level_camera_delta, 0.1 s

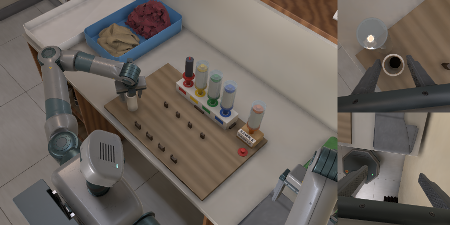R 340 983 404, 0 100 0, 68 0 -74, 128. L -177 1366 1129, -8 94 33, 98 0 22, 64. Base. Camera 1461, 0 80 60, 100 0 0

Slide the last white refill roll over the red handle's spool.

R500500500 L501503500500500500500 B500500500
